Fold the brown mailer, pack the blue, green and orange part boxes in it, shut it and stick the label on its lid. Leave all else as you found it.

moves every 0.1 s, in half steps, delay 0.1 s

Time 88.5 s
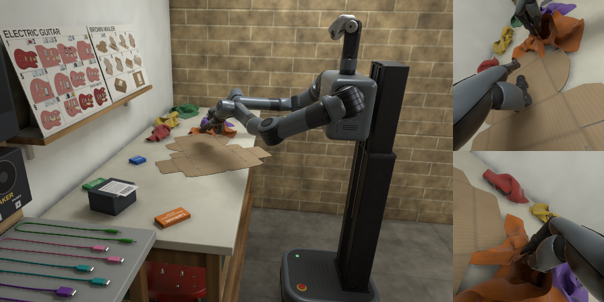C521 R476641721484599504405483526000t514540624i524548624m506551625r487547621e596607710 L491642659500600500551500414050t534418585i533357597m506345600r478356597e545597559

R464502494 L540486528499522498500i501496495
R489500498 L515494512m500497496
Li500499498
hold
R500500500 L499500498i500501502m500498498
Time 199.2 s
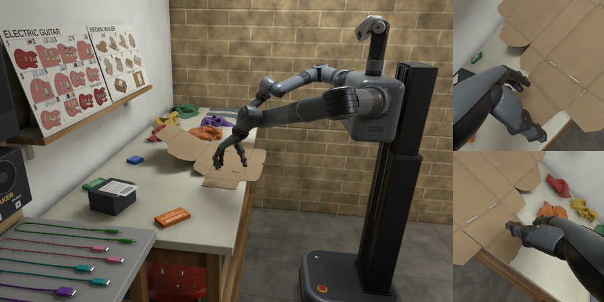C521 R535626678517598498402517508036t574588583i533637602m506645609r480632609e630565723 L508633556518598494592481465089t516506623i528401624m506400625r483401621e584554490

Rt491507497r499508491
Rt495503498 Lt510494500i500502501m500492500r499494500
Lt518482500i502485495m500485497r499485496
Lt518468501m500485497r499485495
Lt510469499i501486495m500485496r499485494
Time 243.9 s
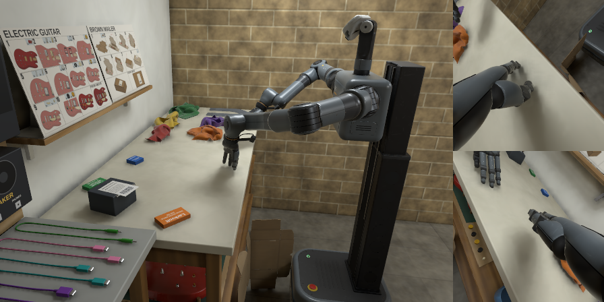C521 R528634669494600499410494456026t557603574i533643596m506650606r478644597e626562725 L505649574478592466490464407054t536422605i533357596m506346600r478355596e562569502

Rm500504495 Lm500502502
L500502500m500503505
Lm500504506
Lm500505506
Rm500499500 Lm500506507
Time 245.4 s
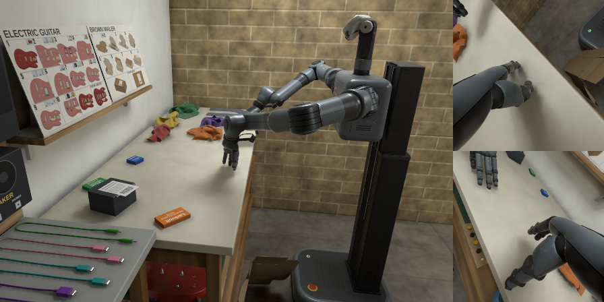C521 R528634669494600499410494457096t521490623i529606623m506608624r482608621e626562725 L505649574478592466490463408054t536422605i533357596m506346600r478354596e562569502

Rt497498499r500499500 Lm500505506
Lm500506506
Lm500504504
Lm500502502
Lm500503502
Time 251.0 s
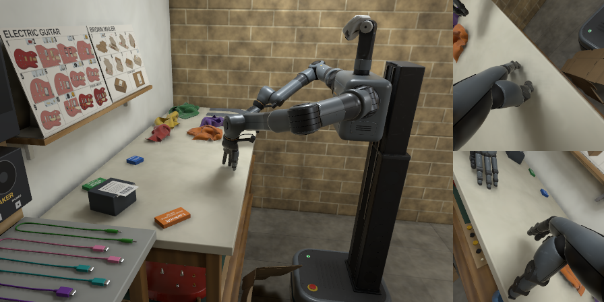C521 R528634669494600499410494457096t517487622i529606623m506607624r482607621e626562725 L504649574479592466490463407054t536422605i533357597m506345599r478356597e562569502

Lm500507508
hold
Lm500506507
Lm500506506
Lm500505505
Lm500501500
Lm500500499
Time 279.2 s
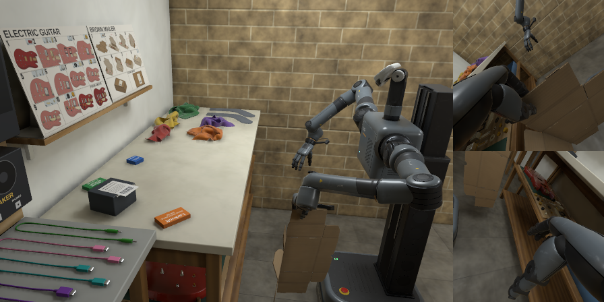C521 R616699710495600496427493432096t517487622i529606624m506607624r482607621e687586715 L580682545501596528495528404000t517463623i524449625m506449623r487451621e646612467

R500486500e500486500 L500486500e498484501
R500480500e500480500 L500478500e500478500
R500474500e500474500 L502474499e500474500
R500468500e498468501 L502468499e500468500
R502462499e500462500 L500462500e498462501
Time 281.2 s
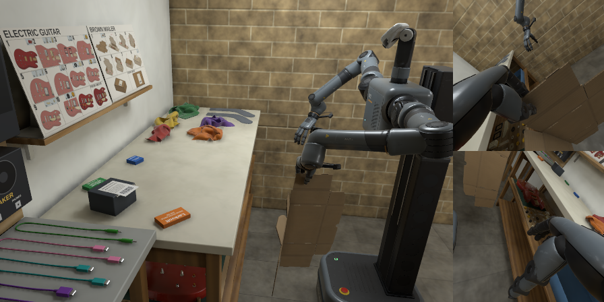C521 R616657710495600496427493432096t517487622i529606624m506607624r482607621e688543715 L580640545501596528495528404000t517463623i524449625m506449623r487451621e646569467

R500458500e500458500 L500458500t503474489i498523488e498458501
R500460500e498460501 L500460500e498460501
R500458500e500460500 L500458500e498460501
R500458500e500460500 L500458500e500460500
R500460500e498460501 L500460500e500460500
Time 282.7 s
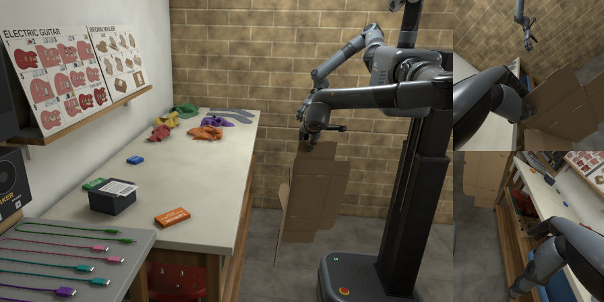C521 R616624710495600496427493432096t517487622i529606624m506607624r482607621e688510715 L580607545501596528495528404000t517463624i524449625m506449623r487451621e646536467

R500464500e500464500 L500462500e498462501
R502462499e502462499 L500460500e498462501
R502460499e502462499 L500460500e500462500
R500462500e500462500 L500462500e500464500
R500464500e498464501 L500462500e498464501
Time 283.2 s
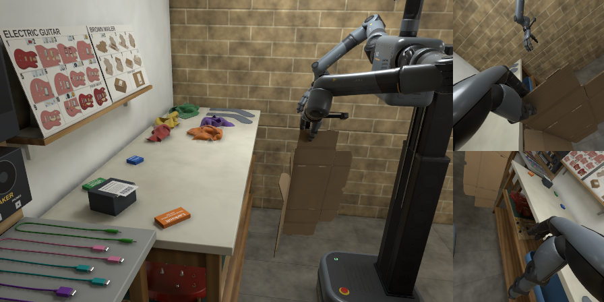C521 R616613710495600496427493432096t517487622i529606624m506607624r482607621e688500715 L580596545501596528495528404000t517463624i524449625m506449623r487451621e646526467

R500464500e498464501 L500464500e498464501
R500464500e500464500 L500464500e500464500
R500466500e498464501 L500464500m500502499e500466500
R502470499e497466503 L502470499e498468501
R502478499e493472505 L502476499e498474501
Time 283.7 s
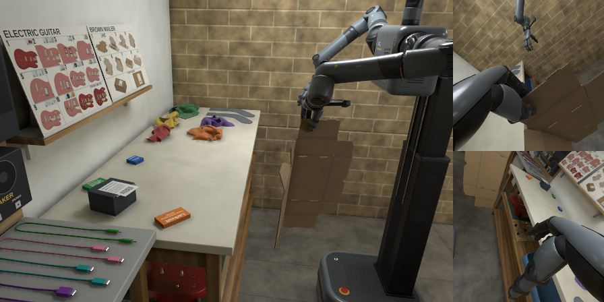C521 R616603710495600496427493432096t517487622i529606624m506607624r482607621e688490715 L580586545501596528495528404000t517463624i524449625m506449623r487451621e646516467

R498484501e494480502 L500482500e498482501
R501490502e500490500 L500490500
hold
hold
hold
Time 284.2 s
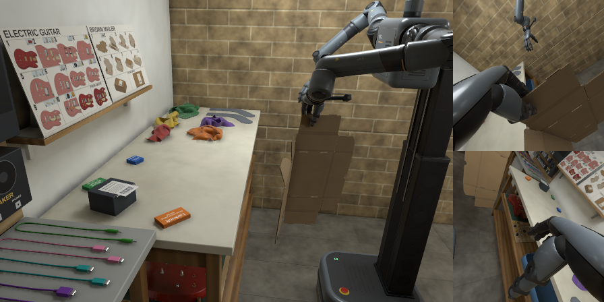C521 R616600710495600496427493432096t517487622i529606624m506607624r482607621e687487715 L580584545501596528495528404000t517463624i524449625m506449623r487451621e646513467

hold
hold
hold
L500494500
L498468494
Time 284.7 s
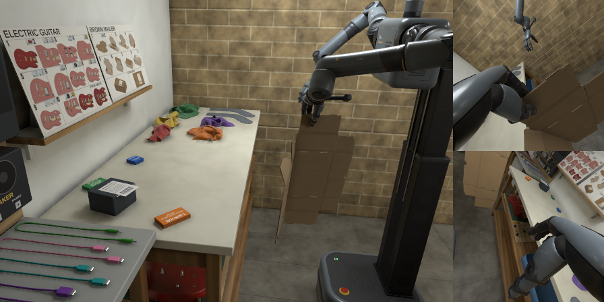C521 R616600710495600496427493432096t517487622i529606624m506607624r482607621e687487715 L580583545501596528495528404000t517463624i524449625m506449623r487451621e646513467

L495440487
L494428483
R500500500 L494426483e510464503
L495428485e513490500
L495428485501502497500e516508496
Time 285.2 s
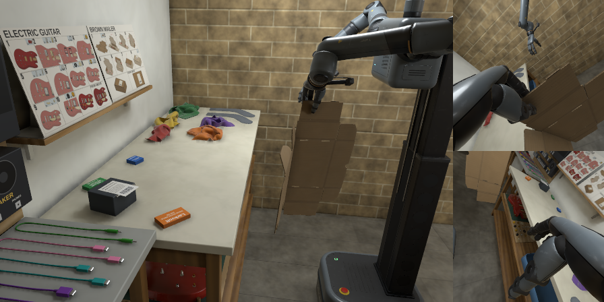C521 R616600710495600495427493432096t517487622i529606624m506607624r482607621e687487715 L578566541501596528495528404000t517463624i524450625m506449623r487451621e649503468

L494428483e517524494
L493428481502500499500e513540493
L492426484e507540495
L493428486e497526499
L493428486e492504501
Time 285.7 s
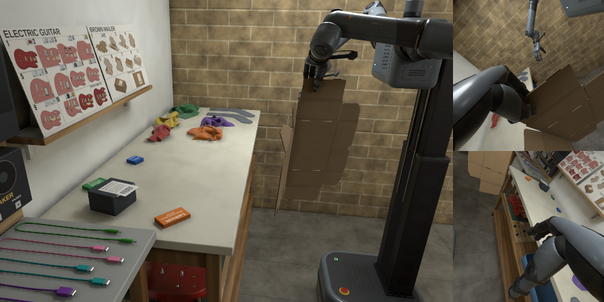C521 R616600710495600496427493432096t517487622i529606624m506607624r482607621e687487715 L576546536502596529495529405000t517463624i524450625m506449623r487451621e652511466

L492428484e488500502
L495428485e488504502
L494426483502500499500e486498503
L494426483e478498504
L492430484e472508506
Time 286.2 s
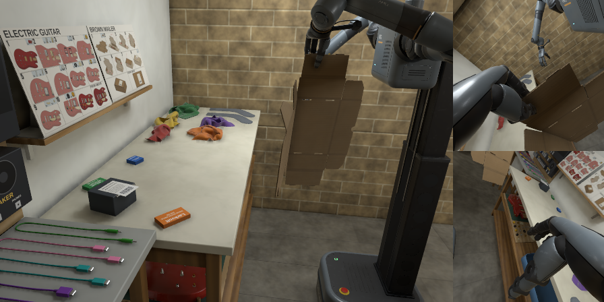C521 R616600710495600496427493432096t517487622i529606624m506607624r482607621e687487715 L574526532502595530495530405000t517463624i524450625m506449623r487451621e648511467

L484434478e462502507
L475438473500502500500
L463454467
L450470461498504501500
L442484457498504501500
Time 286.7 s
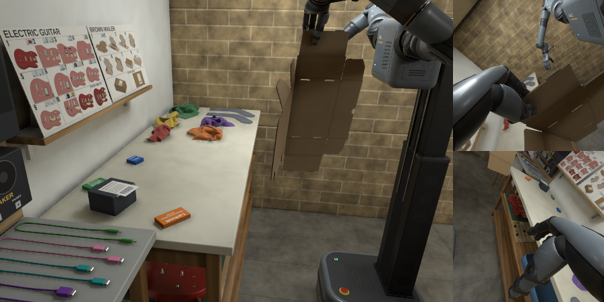C521 R616600710495600496427493432096t517487622i529606624m506607624r482607621e687487715 L567510524502595530493530405000t517463624i524450625m506449623r487451621e637507470

L438494456498504501500
L438498456498504501500e438506529
L438496458498504501500e436498534
L440494458496504501500
L446496462496504501500
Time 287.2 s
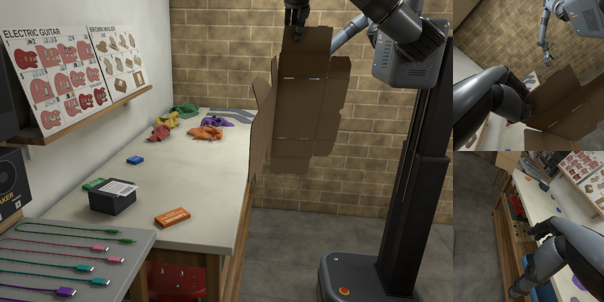C521 R616600710495600496427494432096t517487622i529606624m506607624r482607621e687487715 L550509512504596528489529405000t517463624i524450625m506449623r487451621e618508479

L467498478
hold
hold
Lm500501500r500505497
hold
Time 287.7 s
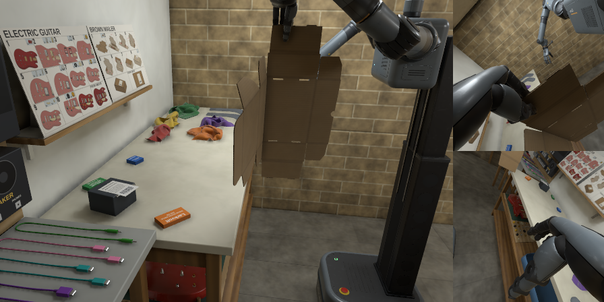C521 R616600710495600496427493432096t517487622i529606624m506607624r482607621e687487715 L544509508504596527488527405000t517463624i524450625m506449623r487451621e613507483

hold
hold
B501500500
B509500500
B522500500
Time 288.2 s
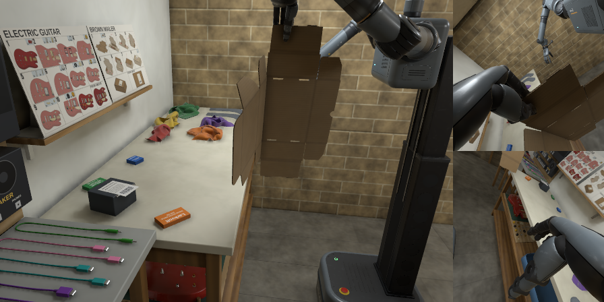C521 R616600710495600496427493432096t517487622i529606624m506607624r482607621e686487716 L544508508504596527488527405000t517463624i524450625m506448624r487450621e612507483

B534500500
B545500500
B553500499
B558500499
B560500499
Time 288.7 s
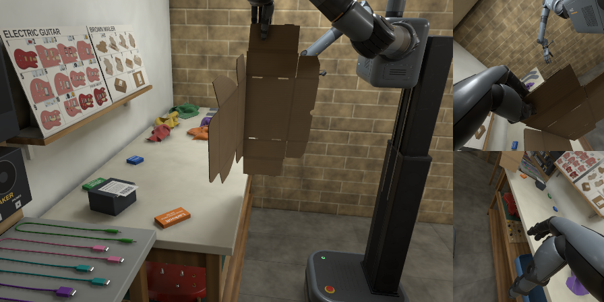C521 R592600713495600496426493433096t517487622i529606624m506607624r482607621e661487719 L521509511504596527488527405000t517463624i524450625m506448624r487450621e586507486

B558500500
B553500500
B545500500
B534500500
B521500500
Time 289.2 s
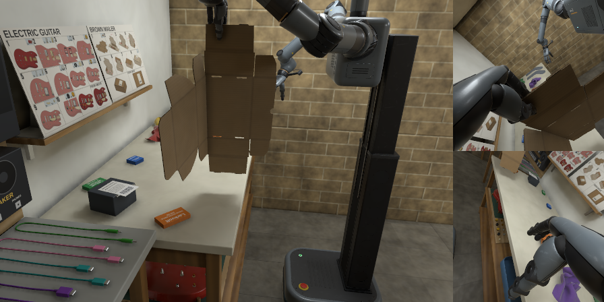C521 R563601717496600496426494433096t517487622i529606624m506607624r482607621e634487722 L491509515505596527488527405000t517463624i524450625m506448624r487450620e560507489

Lt504474489m500502499r500504498 B509500500
hold
hold
hold
hold
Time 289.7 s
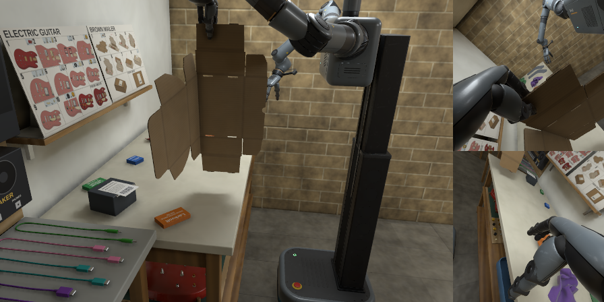C521 R561600717495600496426493433096t517487622i529606624m506607624r482607621e632487722 L490508515504596527488527405000t517463624i524450625m506449624r487450621e558507490

hold
hold
hold
hold
hold
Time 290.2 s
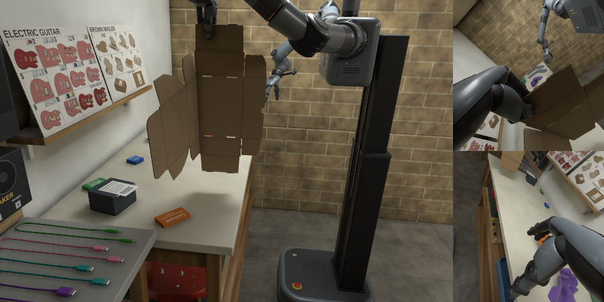C521 R560600717495600496426493433096t517487622i529606624m506607624r482607621e632487722 L488509515504596527488527405000t517463624i524450625m506449624r487450621e557507490

hold
hold
hold
hold
hold
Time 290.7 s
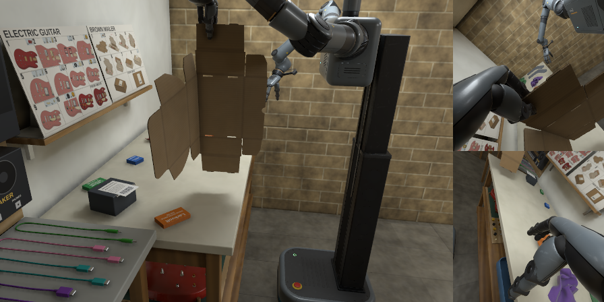C521 R560600717495600496426493433096t517487622i529606624m506607624r482607621e632487722 L488509515504596527488527405000t517463624i524450625m506449624r487450621e558507490

hold
hold
hold
hold
hold
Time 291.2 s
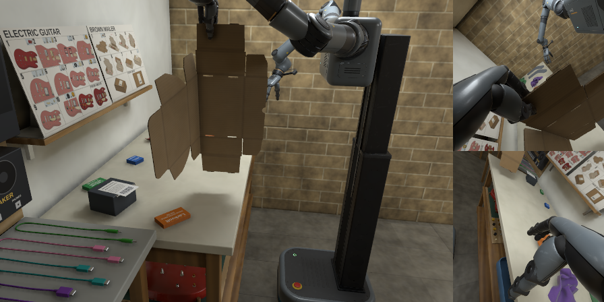C521 R560600717495600496426493433096t517487622i529606624m506607624r482607621e632487722 L489509515504596527488527405000t517463624i524450625m506449624r487450621e558507490

hold
hold
hold
hold
hold
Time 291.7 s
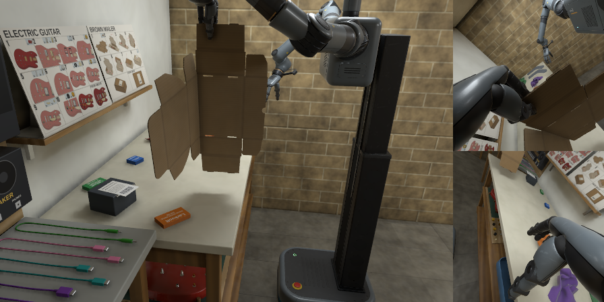C521 R561600717495600496426493433096t517487622i529606624m506607624r482607621e632487722 L489509515504596527488527405000t517463624i524450625m506449624r487450621e558507490

hold
hold
hold
hold
hold
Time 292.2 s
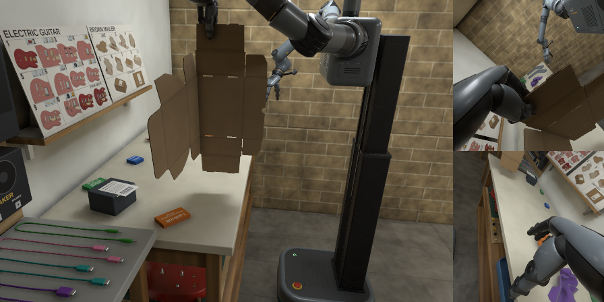C521 R561600717495600496426493433096t517487622i529606624m506607624r482607621e632487722 L489509515504596527488527405000t517463624i524450625m506449624r487450621e558507490

hold
hold
hold
hold
hold
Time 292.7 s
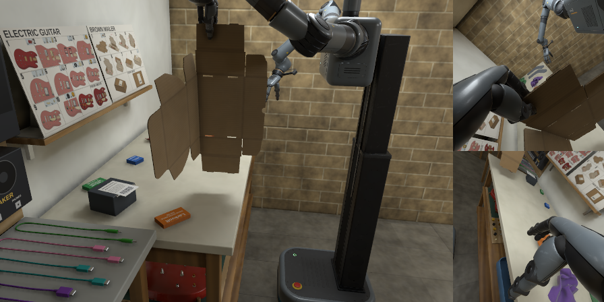C521 R560600717495600496426493433096t517487622i529606624m506607624r482607621e632487722 L489509515504596527488527405000t517463624i524450625m506449624r487450621e558507490

hold
hold
hold
hold
hold
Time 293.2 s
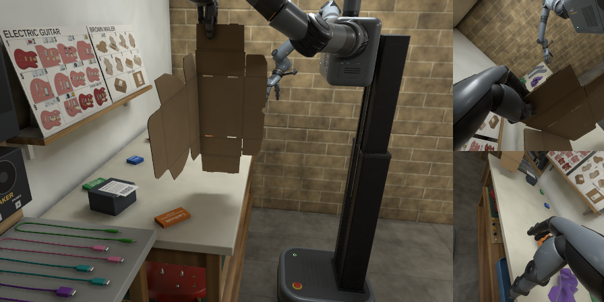C521 R560600717495600496426493433096t517487622i529606624m506607624r482607621e632487722 L489509515504596527488527405000t517463624i524450625m506449624r487450621e558507490

L504524499r500503498
L506548498
L507558495
L505556496501500502500
L506552498
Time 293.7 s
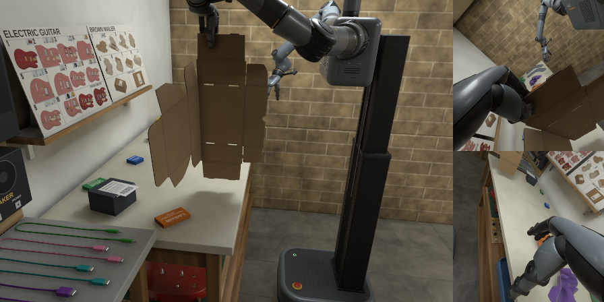C521 R561600717495600496426493433096t517487622i529606624m506607624r482607621e632487722 L490519515504596527488527405000t517463624i524450625m506449624r487449620e562513486

L505546502498500501500
L505538513496500501500
L504530524494500500500
L505522538492500501500e511502494
L506516553489500500500e509498495
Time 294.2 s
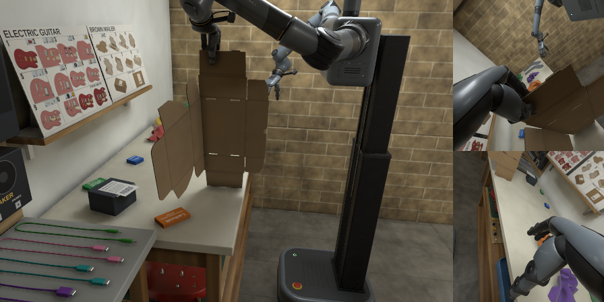C521 R561600717495600496426493433096t517487622i529606624m506607624r482607621e632487722 L491528518502597524488524404000t517463624i524450625m506448624r487449621e566515484

L507510561487500500500e505496496
L506504564488500502500
L505502562488500502500
L507502561487500500500
L507502561488498502500
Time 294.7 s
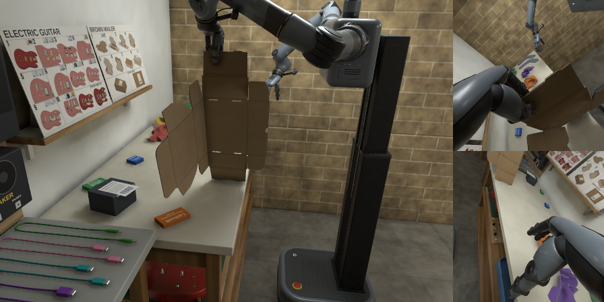C521 R561600717495600496426493433096t517487622i529606624m506607624r482607621e633488722 L493530533502599511487511402000t517463624i524450625m506448624r487448621e565515485

L509500561488498502500
L510502558488500502500
L508506559488500502500
L506510559488500502500
L506510559488500502500
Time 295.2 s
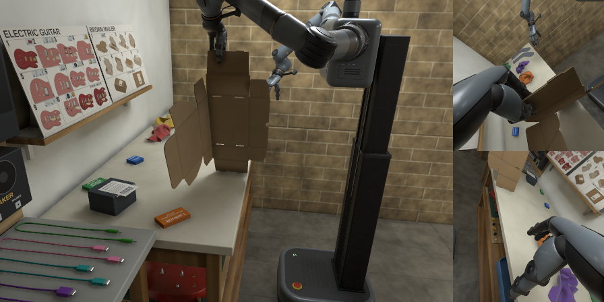C521 R561600717495600496426493433096t517487622i529606624m506607624r482607621e633487722 L495531550500600499488499401000t517463624i524450625m506448624r487449621e559515488

L506508557488500502500
L508508559488500502500
L508510559488500502500e476498521
L508510559488500502500e472494527
L508510557488500502500
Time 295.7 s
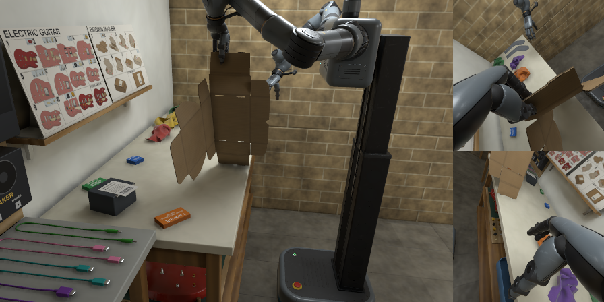C521 R561600717495600496426493433096t517487622i529606624m506607624r482607621e632487722 L497534565499599487488487402000t517463624i524450625m506448624r487449621e552515495

L508514557488500502500t505474489m500503498r500503498
L508516557491500503500
L507520555492500503500
L508524552492500501500
L507528550492500501500
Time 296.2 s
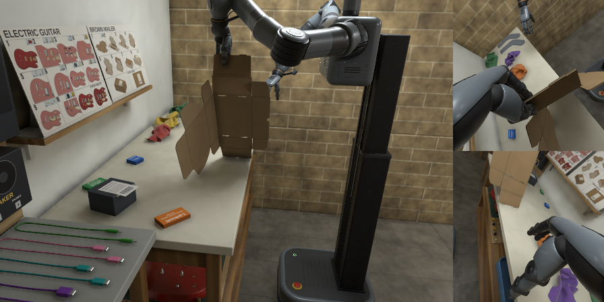C521 R561600717495600496426493433096t517487622i529606624m506607624r482607621e632487722 L499538581497597477488477403000t517464624i524451624m506449623r487448620e544516504

L505530549492500503500i498520489m500502499r500502499
L503534550492500501500
L503534550494500500500
L503534550494500500500
L504534547492500501500
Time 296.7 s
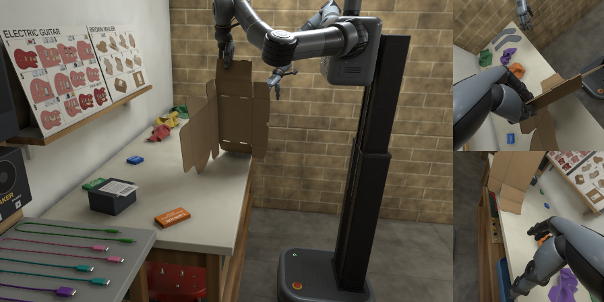C521 R561600717495600496426493433096t517487622i529606624m506607624r482607621e632487722 L501545595496595470488470405000t516465624i524452624m506449623r487448620e538519515

L505534543492498501500
L501524527496498499500
hold
hold
hold
